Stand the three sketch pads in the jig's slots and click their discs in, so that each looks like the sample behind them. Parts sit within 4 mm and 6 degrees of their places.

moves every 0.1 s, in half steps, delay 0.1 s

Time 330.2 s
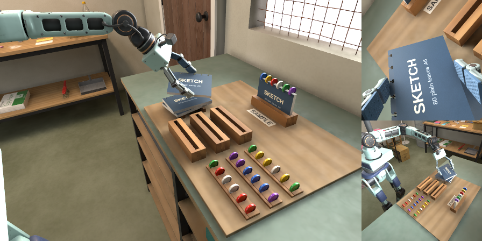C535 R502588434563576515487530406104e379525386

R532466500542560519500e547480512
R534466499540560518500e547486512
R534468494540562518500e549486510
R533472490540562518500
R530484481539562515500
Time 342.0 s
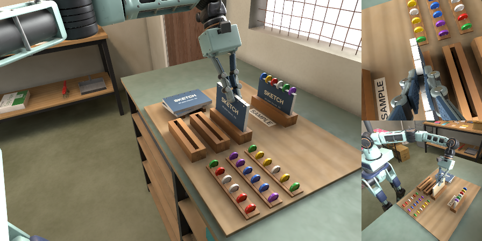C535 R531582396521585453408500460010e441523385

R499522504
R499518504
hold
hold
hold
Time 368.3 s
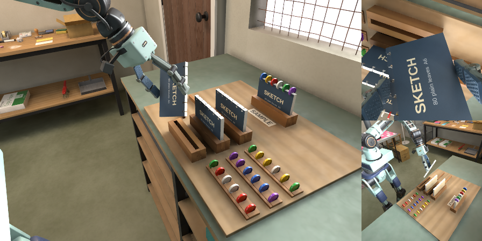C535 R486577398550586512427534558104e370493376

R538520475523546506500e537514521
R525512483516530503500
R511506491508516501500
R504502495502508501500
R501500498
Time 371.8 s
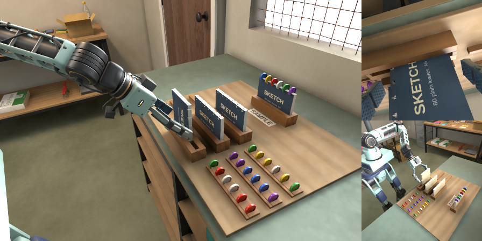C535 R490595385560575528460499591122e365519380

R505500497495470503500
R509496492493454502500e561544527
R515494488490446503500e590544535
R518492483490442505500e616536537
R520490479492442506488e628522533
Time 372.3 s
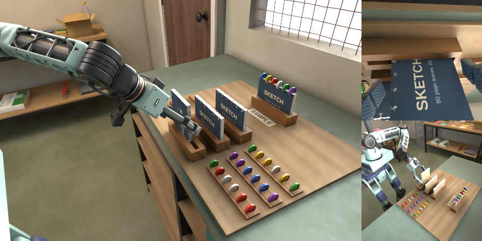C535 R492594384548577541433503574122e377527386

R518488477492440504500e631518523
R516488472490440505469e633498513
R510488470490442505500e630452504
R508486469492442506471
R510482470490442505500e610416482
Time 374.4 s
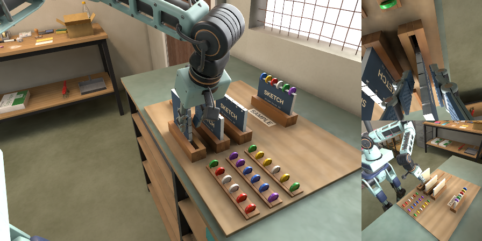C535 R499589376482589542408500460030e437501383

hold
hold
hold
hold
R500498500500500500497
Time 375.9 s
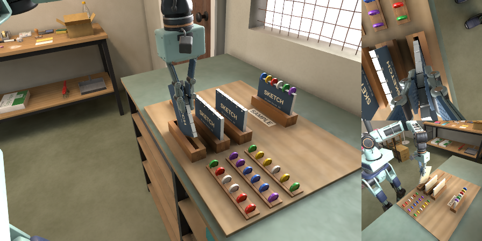C535 R497576380503600493408500460010e407509389

R497496509458500481500e465570505
R497502509458500481500
R497506509458500481500
R497512508458500481500
R496516507460500482500
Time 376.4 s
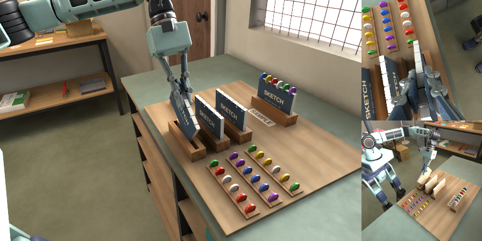C535 R496576382520587454408500460010e398526390

R496514505467500487500
R499510504476500490500e506550494
R500508500485500495500e506532496
R500504500494500498500
hold
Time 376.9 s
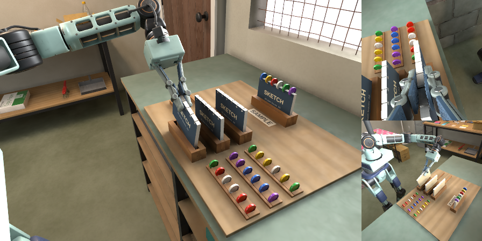C535 R495579383529568433408500460010e398541389

R500500500500500500500
hold
hold
R498504499489500496500e502502501
R498510499480500491500e499510497
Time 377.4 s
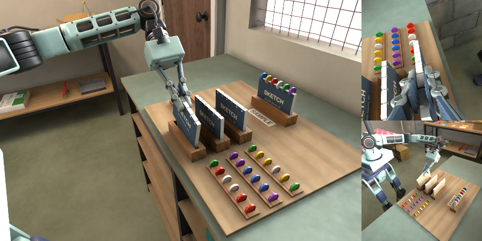C535 R495579383530567432408500460010e398541389

R496514507478500490500e504508499
R494514511482500492500e508504501
R496518511484500492500e511504499
R496524511485500495500e513506498
R495528509491500497500e513510500
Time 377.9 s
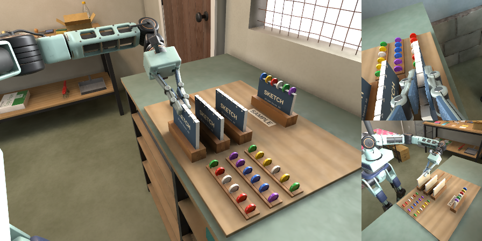C535 R494583385534550421408500460010e400543389

R498526506496500499500e510502501
R499522504e508494503
R499516504e504494501
R497510501e500500500
Re498500499
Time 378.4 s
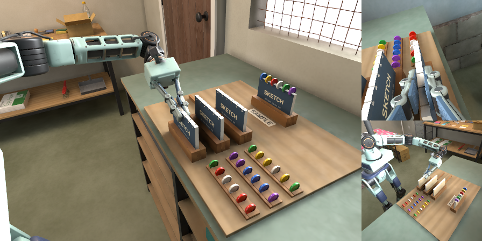C535 R494589387535545418408500460010e402543389

hold
hold
R500500500500500500500
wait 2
R500500500500500500497
R500500500500500500520
hold
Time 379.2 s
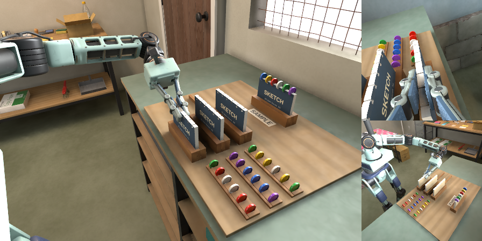C535 R493589387536545418408500460010e402543389

hold
hold
hold
hold
R500498500
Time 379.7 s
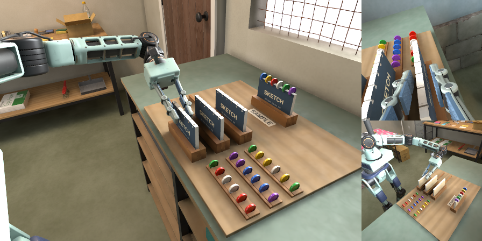C535 R493589387536545418408500460030e402543389

R500480500
R500456500500500500487
R505450491504492508500
R513456481505482516500
R521468469509470524500
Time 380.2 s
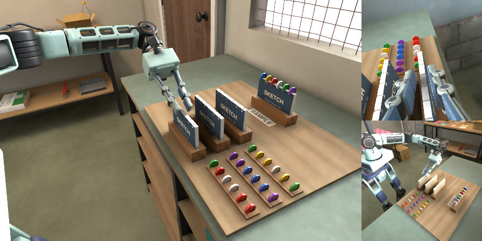C535 R494582386536547420409498458022e400539389

R527478463512460532500
R530482455514454534500
R530486455514454534500e471408492
R530488455513454536500e495394490
R530488455515454537500e516378484
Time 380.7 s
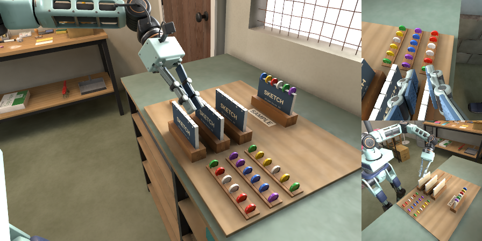C535 R502576374545569444437481425017e387518388

R530490455515454537500
R531490453512454538500
R534492455512454538500
R536496455514452539500
R540506457514452539500
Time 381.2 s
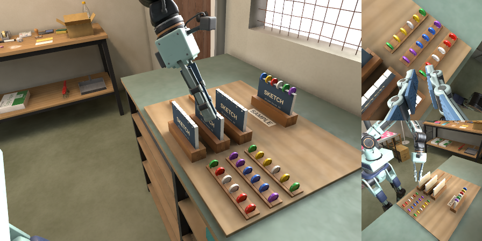C535 R510574363537588470478477405017e402482380

R548516457515454537500
R562530462516456535500e648472436
R571548465514456534500
R565566471511462529500
R553578476511472525500
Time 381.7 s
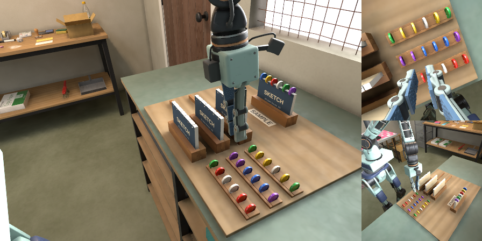C535 R526582352509599496530493405017e440468362

R530572485508484513500
R511554493503494503500
R498532499
R497516501
R501508498
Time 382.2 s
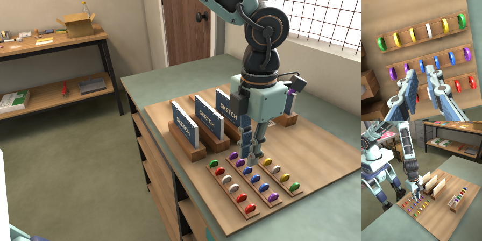C535 R532596350500600501540500408017e459478358

hold
R500500500
hold
hold
R500510500e504510508
R503526499500498500500e510520508
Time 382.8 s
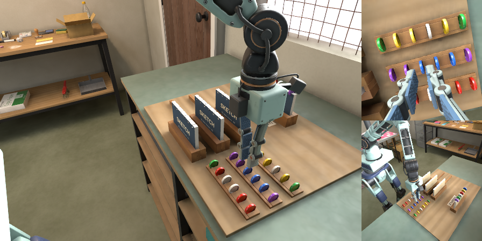C535 R532597350501600501540500408017e460478358

R502534501
R502534501
R502524501500500500500
R500514500
hold
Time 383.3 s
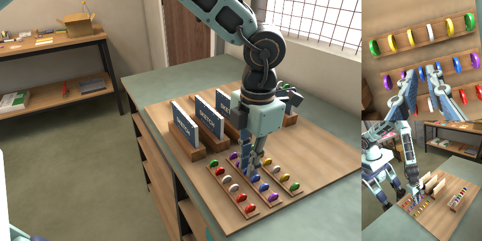C535 R532604350500600500541500409017e462483359

hold
R500500500500500500483
hold
hold
hold
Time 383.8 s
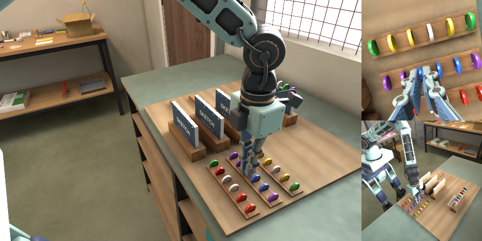C535 R532605350500600500541500409005e462483359

hold
hold
R500498500
R500476500
R501448503
R507428523
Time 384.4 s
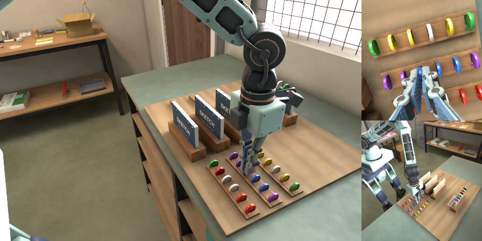C535 R533603350500600500541500409004e462482359

R516422548
R524424567e480496514
R526432574e488508517
R520440583
R513448587
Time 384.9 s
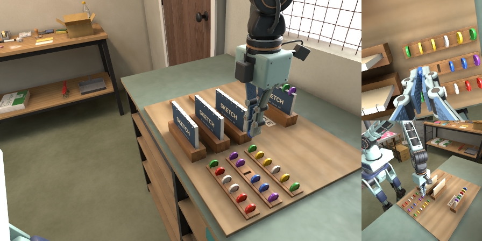C535 R537583363500600500541500409004e457478361

R498462594
R479480599
R466496600
R460504600e472520533
R458506598e472524533
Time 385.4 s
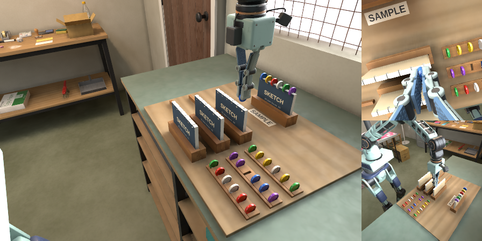C535 R534574388500600500541500409004e453481366

R460506594e478524526
R467504578e483520518
R478504554e489516513
R487502532
R495502515
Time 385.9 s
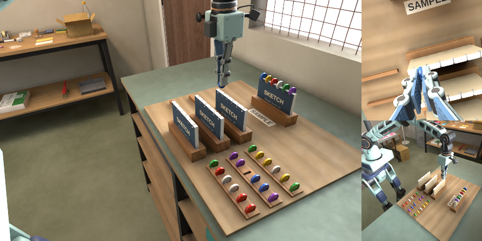C535 R524575411500600500541500409004e448488373

R499500504
hold
hold
R500500500
hold
R500508500
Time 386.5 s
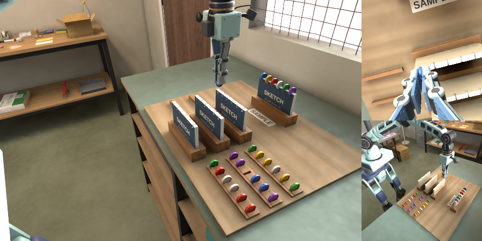C535 R524575413500600500541500409004e447488373

R498516499500502500500
R498518499
R500512500
R500510500
R500512500
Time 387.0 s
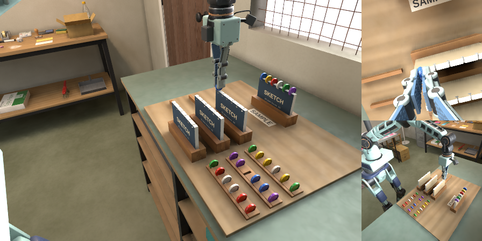C535 R523579412500600500540500408004e447489374

R500516500
R500514500
R500510500
hold
hold
R498506499
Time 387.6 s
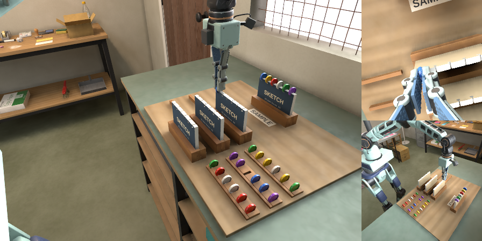C535 R523581413500600500540500408004e448490374

R498504499500500500510
R500502500500500500507
hold
hold
R500496500
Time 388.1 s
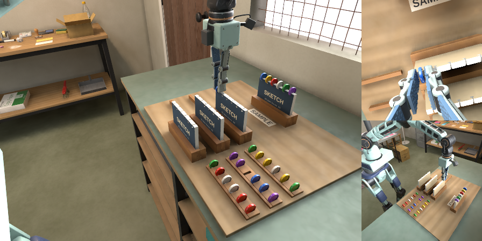C535 R523581413500600500540500408013e448490374

R500474500
R503454492
R515458461
R531478428e509474480
R541492410e516478478
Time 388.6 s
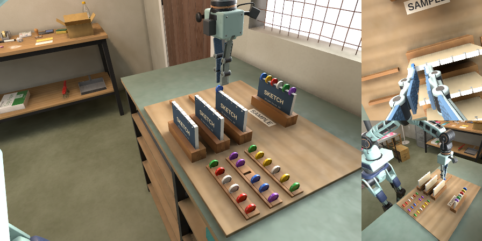C535 R526573407500600500540500408013e447486372

R539500410e521482475
R539502410e525484475
R540504408500500500504e528488474
R538510412
R534522412
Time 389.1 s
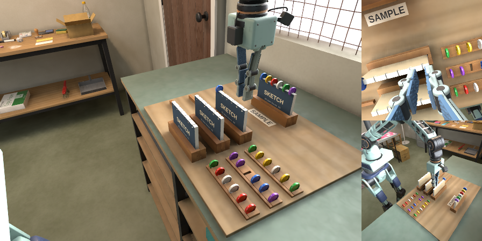C535 R537574382500600501540501408017e453480365

R526546424
R519568439
R515580450
R512578460e525536502
R506564477
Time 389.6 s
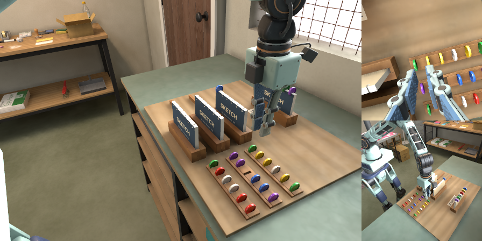C535 R543590365500600501540501408017e462483360

R501546492
R499526497
R500512500
hold
hold
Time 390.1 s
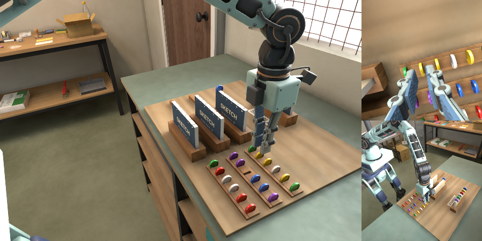C535 R543599362500600501540501408017e465489361

hold
R498520499500498500500
R499538497
R501534498
R500516500
hold
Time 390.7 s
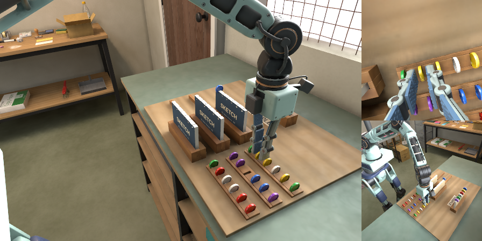C535 R543604362500600501541501409017e467492361

hold
R500500500498500499483
hold
R500500500500500500500
hold
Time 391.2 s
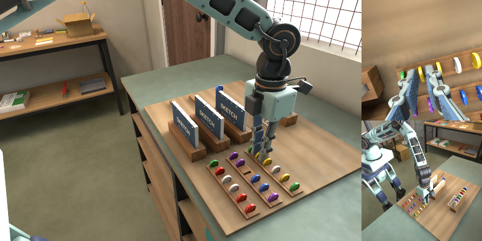C535 R543605362501600500541500409010e466492361

hold
hold
R500496500
R500472500
R499446504
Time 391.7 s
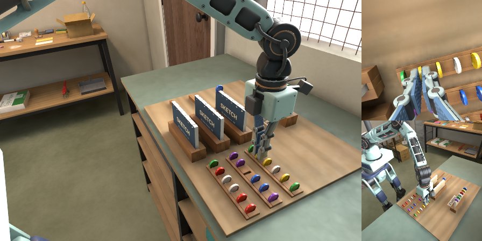C535 R543604362500600500541500409004e466492361

R497422516
R494412530e471466505
R490408543
R485418552
R478438571
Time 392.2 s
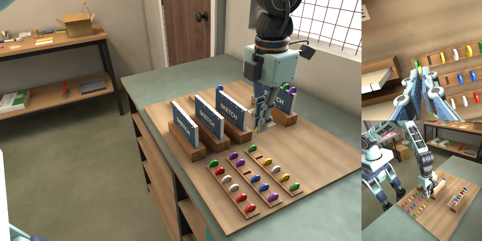C535 R542584368501600501541500409004e460483361

R470464583
R464488593e471512530
R460504594e471522535
R460512594
R462512588
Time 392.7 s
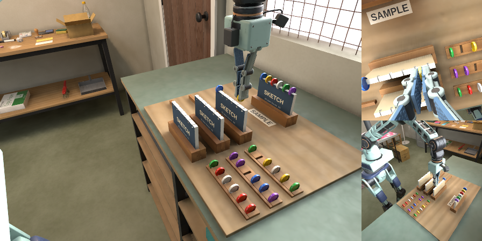C535 R533575390500600500541500409004e452483367

R471508568
R478506545
R490502524
R496500513
hold
